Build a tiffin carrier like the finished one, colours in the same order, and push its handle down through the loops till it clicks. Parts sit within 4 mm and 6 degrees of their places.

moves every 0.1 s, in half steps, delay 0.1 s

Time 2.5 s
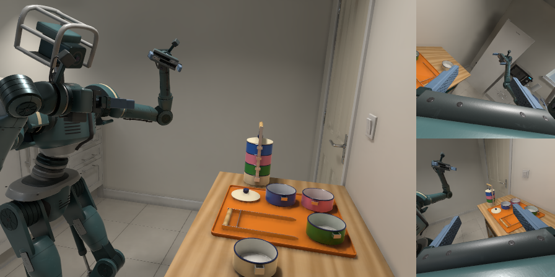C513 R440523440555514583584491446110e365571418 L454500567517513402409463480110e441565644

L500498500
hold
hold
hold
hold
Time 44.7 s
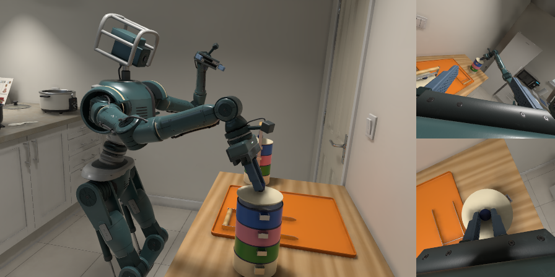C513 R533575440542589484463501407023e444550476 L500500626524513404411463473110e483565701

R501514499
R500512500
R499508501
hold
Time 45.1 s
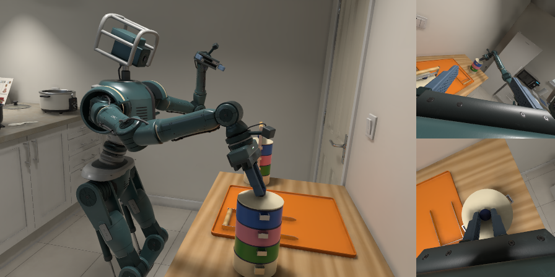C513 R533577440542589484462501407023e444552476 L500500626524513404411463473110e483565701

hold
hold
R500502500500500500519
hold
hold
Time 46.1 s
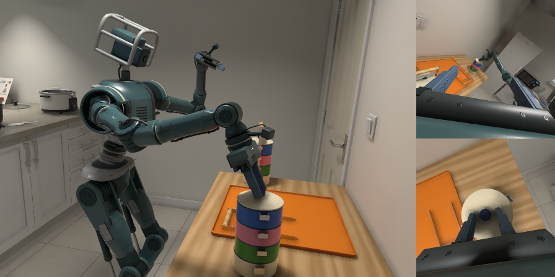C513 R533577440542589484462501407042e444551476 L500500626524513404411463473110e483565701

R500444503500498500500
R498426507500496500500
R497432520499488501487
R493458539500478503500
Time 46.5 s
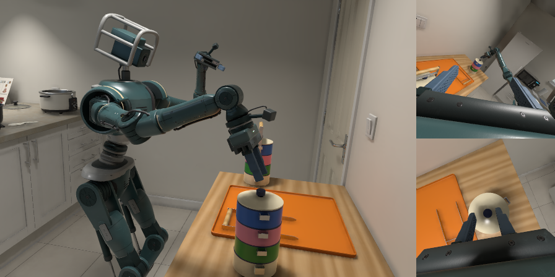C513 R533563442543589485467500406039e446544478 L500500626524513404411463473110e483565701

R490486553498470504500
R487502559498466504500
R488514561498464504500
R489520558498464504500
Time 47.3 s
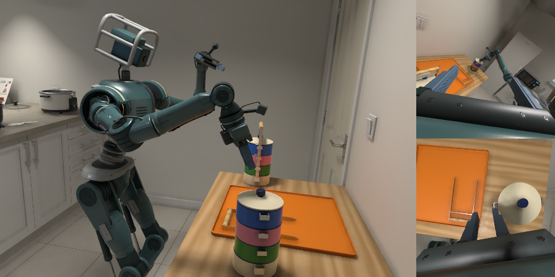C513 R528570466540592504518496402029e439552473 L500500626524513404411463473110e483565701

R490552542500462506500
R490552542498462504500
R489552541498464504500
R489552541498464504500
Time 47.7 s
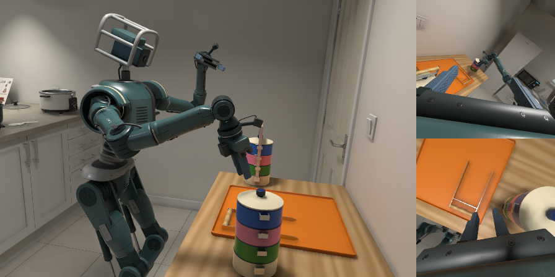C513 R526581475534593513545496411029e437558473 L500500626524513404411463473110e483565701

R489550541498464504500
R489552541497464506500
R489552541497464506500
R489552541498464504500
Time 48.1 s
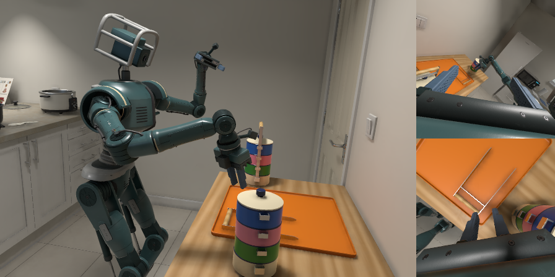C513 R524592484526594520568496427029e437562474 L500500626524513404411463473110e483565701

R489552541498464504500
R489552541498464504500
R489550541498464504500
R489552538497464506500
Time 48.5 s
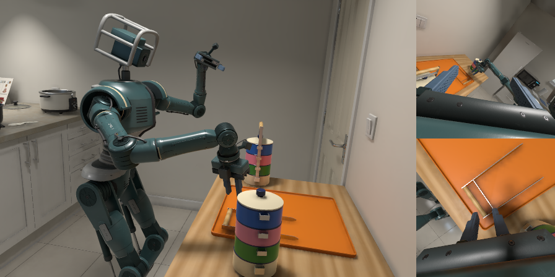C513 R521604493517595525586498448029e438566475 L500500626524513404411463473110e483565701

R489550538497464506500
R488552536498464504500
R489544532498470504500
R494530522500478503500
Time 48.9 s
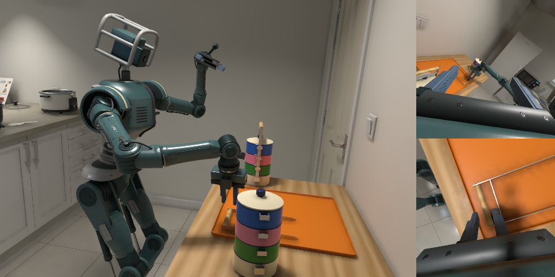C513 R519614501507596526596500472029e440570478 L500500626524513404411463473110e483565702

R495516513499488501500
hold
R500500500500500500500
hold
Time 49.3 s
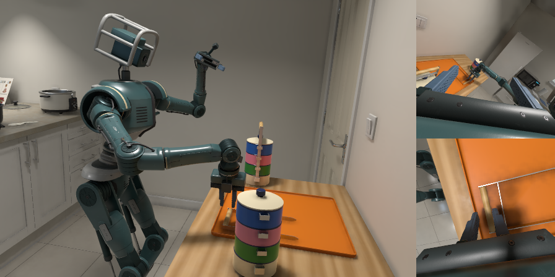C513 R518617502505596526597501477029e441571479 L500500626524513404411463473110e483565701

hold
hold
R501518501500498500500
R503536500
R503550500
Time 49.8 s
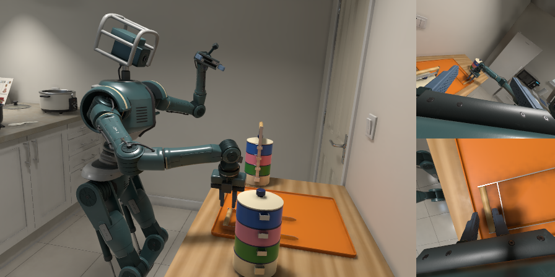C513 R519619503505596526598501478029e441572480 L500500626524513404411463473110e483565702

R501552499
R500544500
R500530500
R500514500
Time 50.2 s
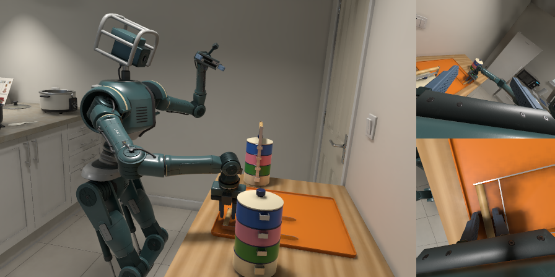C513 R519629503505596526598501478029e441575481 L500500626524513404411463473110e483565701

R500504500
hold
hold
R500502500500500500471
hold
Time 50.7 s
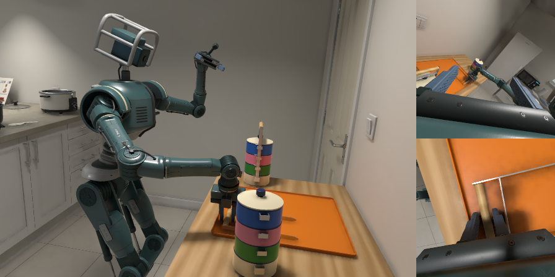C513 R519630503505596526598501478029e441576481 L500500626524513404411463473110e483565701

hold
hold
hold
hold
R499488501501500501500
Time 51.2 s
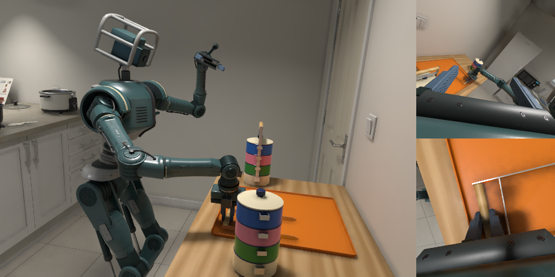C513 R519630503505596526598501478017e441576481 L500500626524513404411463473110e483565701

R500466500
R506442500506504500500
R507432502513512499500
R511432500518520496500
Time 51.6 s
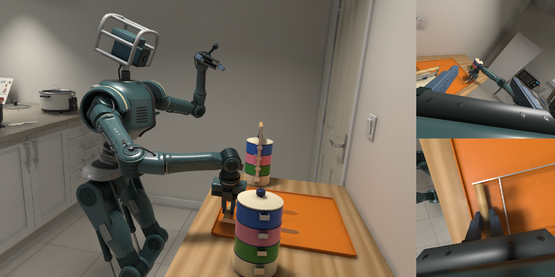C513 R520620503506595530597502474017e441572480 L500500626524513404411463473110e483565701

R514434500524524496500
R516436499526526498500
R517436500526526498500
R517436500526526498500
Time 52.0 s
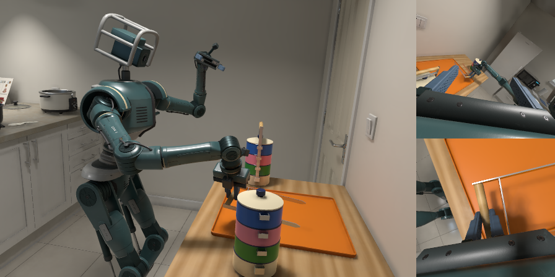C513 R523605503515588546590507457017e440570478 L500500626524513404411463473110e483565701

R517438498526526498500
R517438498527526496500
R517436498527526496500
R516436499526526498500
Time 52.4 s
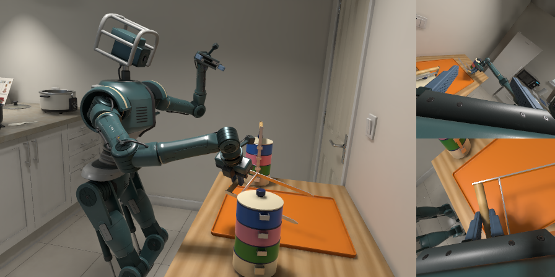C513 R527591502527577558580516442017e439568477 L500500626524513404411463473110e483565701

R517436498524526496500e494500497
R517436498524526496500
R517436498527526496500
R518434496527526496500
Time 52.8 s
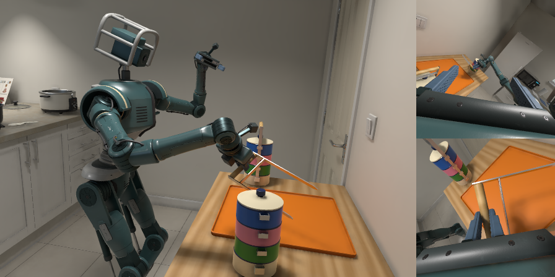C513 R530577502541564565568526431017e437567476 L500500626524513404411463473110e483565701

R518436496526526498500
R518434496526526498500
R517434495526526495500
R517434495526526495500
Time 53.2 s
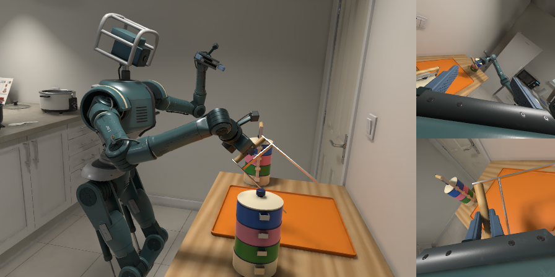C513 R534563501555550567554539426017e436566474 L500500626524513404411463473110e483565701

R517436495527526496500
R517434492526526498500
R517434492526526498500
R516436491527526496500
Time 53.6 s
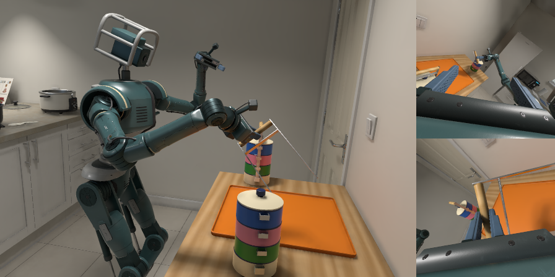C513 R538548499569536563540554425017e435565473 L500500626524513404411463473110e483565701

R515438486526526495500
R510440479524526496500
R509442475526526498500
R507446469527526496500
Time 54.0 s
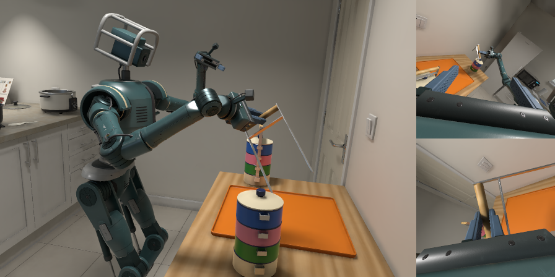C513 R541535495581523553526567431017e433563472 L500500626524513404411463473110e483565701

R505448465527526496500
R501450458526526498500
R500452453524526496500
R498458452524526496500
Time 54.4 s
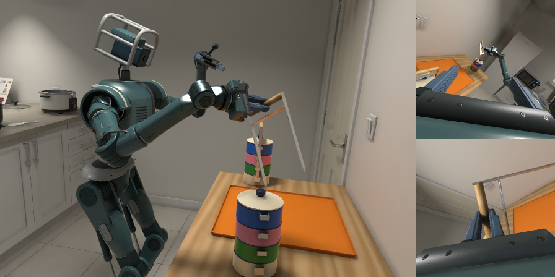C513 R541524486591512540515580441017e430561470 L500500626524513404411463473110e483565701

R497462448526526498500
R496466446526526498500
R494474445526526498500
R493484443526526495500
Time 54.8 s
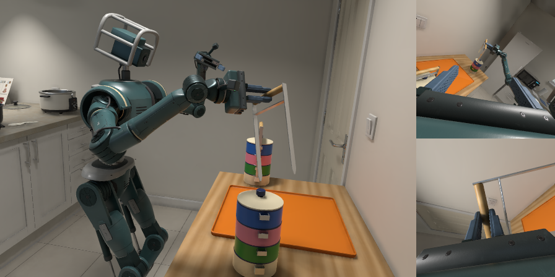C513 R540517474597505523506590456017e426559468 L500500626524513404411463473110e483565701

R492490439526526495500
R492496436526526498500
R490500435526526498500
R489506436526526498500
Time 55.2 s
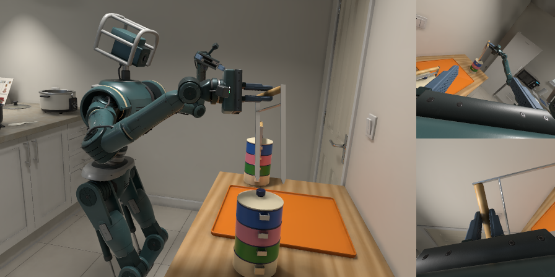C513 R538516460600500503501596474017e422558467 L500500626524513404411463473110e483565701

R488508435526526498500
R486508433527526496500
R488508435526526498500
R490508443523522498500
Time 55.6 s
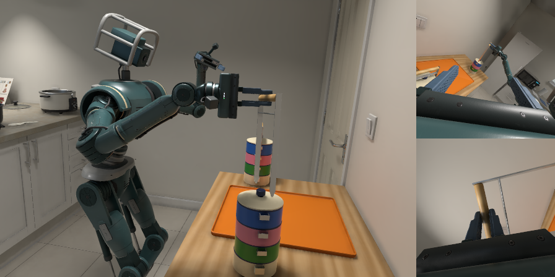C513 R536518446599499483499600493017e419559466 L500500626524513404411463473110e483565701

R493506460517516498500
R495504477510510499500
hold
hold
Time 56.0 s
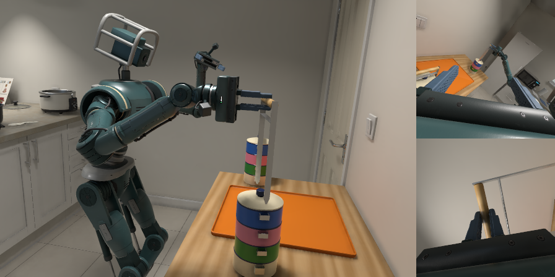C513 R534519440597500475500600501017e419560466 L500500626524513404411463473110e483565701

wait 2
R501506499
R503514497
R502522496501500501500
R500524497
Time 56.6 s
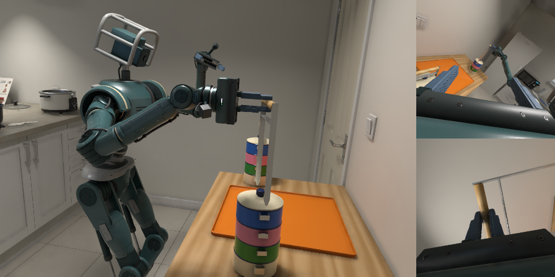C513 R535521439597500475500600501017e419561466 L500500626524513404411463473110e483565701

R500522500
R499522501
R500518500
R500514500
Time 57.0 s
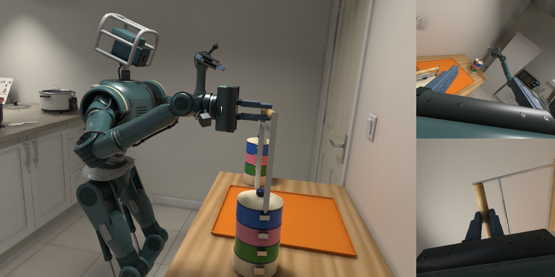C513 R535526439597501475500600502017e417562466 L500500626524513404411463473110e483565701

hold
hold
hold
R501512501
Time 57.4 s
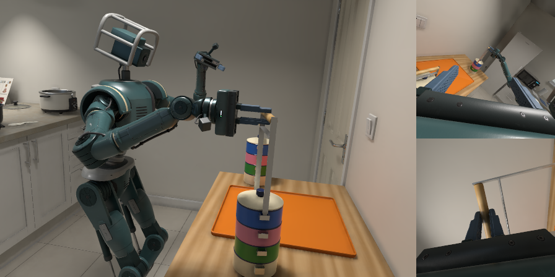C513 R535527439597501475500600502017e416562466 L500500626524513404411463473110e483565701

R500526500
R500542500
R500552500
R500558500
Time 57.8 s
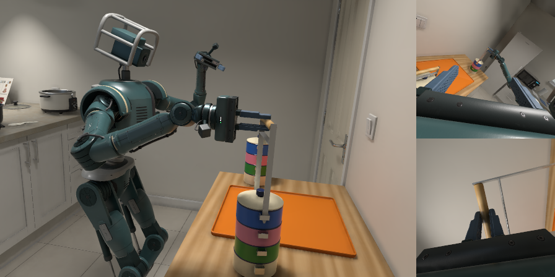C513 R535534439597501475500600502017e414565467 L500500626524513404411463473110e483565701

R499560501e482516501
R500562503e483518502
R501560501
R501560501
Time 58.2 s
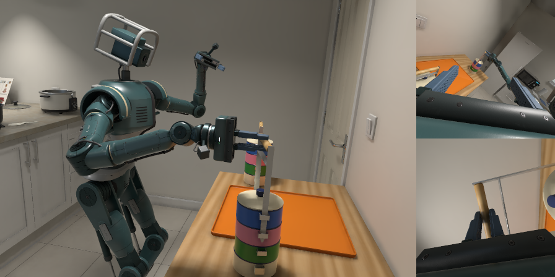C513 R535547439597501475500600502017e411570467 L500500626524513404411463473110e483565701

R500560500
R500552500
R500544500
R500534500
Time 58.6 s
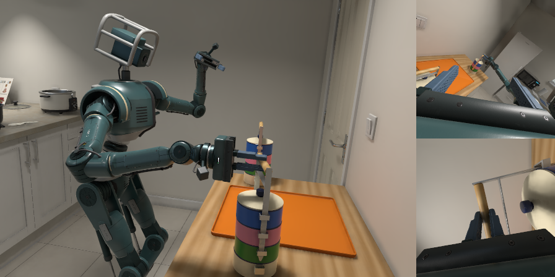C513 R535560439597501475500600502017e410576469 L500500626524513404411463473110e483565701

R499532501500500503500
R500532500501500504500
R500532500503500506500
R501544499505500509500e496498498
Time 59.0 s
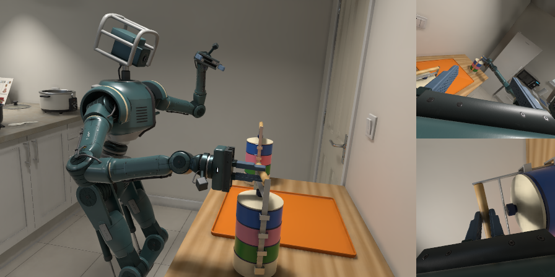C513 R535564439597501475500600502017e409578470 L500500626524513404411463473110e483565701

R501558499505500511500e494496497
R503566500507500516500e496500498
R503570500
R503572500
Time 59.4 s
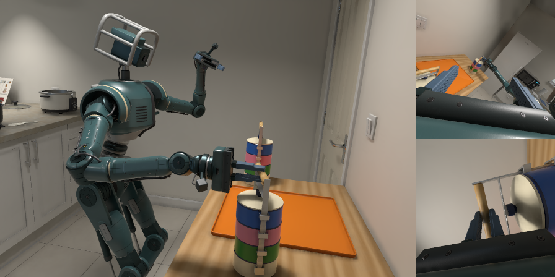C513 R534565439597500475501600502017e409577470 L500500627524513404411464473110e483565701

R503570500
R501560501507500516500
R501546501505500514500
R503526503504500510500
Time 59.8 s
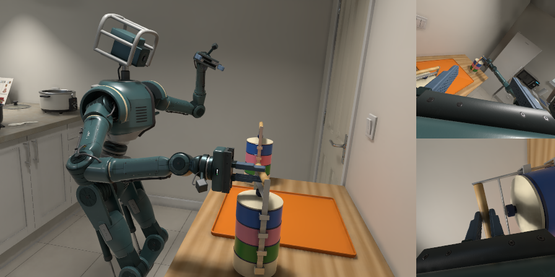C513 R534565439597500475501600502017e409578470 L500500627524513404411464473110e483565701

R501508501501500507500
R501496501500500503500
R500488503500498500500
R500486503
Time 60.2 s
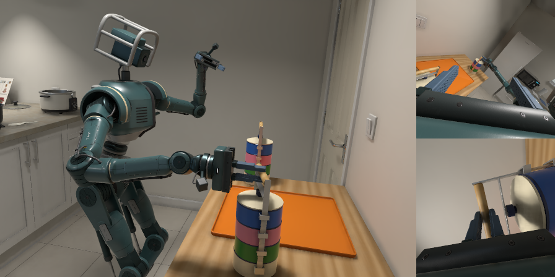C513 R535565439597502474499600502017e409577470 L500500626524513404411463473110e483565701

hold
R499486501
hold
hold
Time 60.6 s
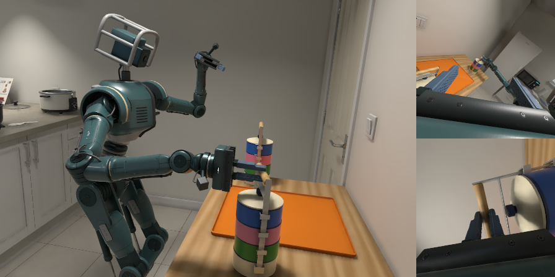C513 R535564439597502475498600502017e409576469 L501500626524513404411463473110e483565701

R499498501
R499504501497500497513
R499504501
hold
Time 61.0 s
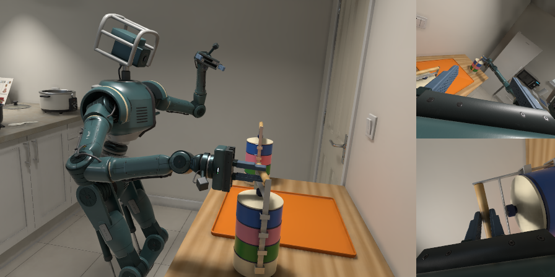C513 R535563439597500475500600501030e409577470 L500500626524513404411463473110e483565701

hold
R499508499
R486506502
R469500508e468502498
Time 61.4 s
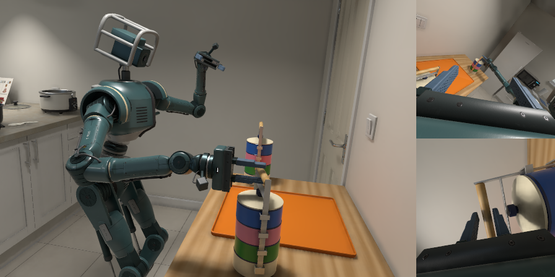C513 R534564439597500475500600501030e408577470 L500500626524513404411463473110e483565701

R451482518e451500497
R443464530e442496497
R439448541e442490497
R439436546e448484497
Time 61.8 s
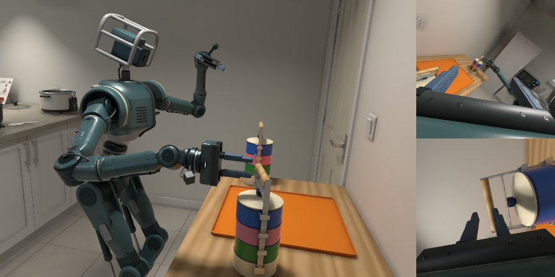C513 R523559444597501475500600501030e396577469 L500500626524513404411463473110e483565701

R442434547e453484497
R446438545e463486499
R459450536
R474468522
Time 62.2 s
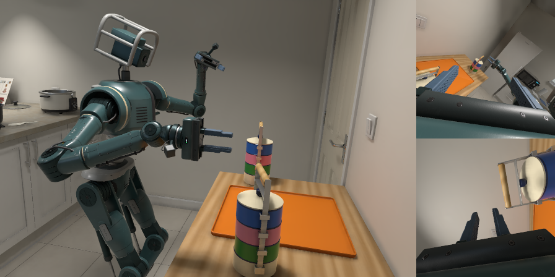C513 R511545454597500475500600501030e388574469 L500500626524513404411463473110e483565701

R487486510
R497496503
hold
hold
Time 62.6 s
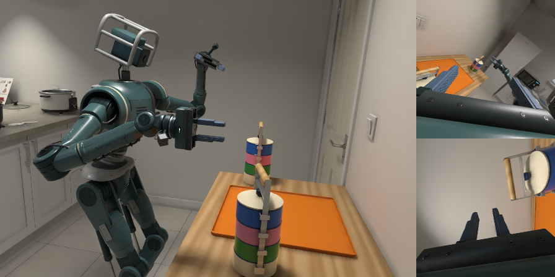C513 R508542456597501475500600501030e387574469 L500500626524513404411463473110e483565701

hold
hold
hold
hold
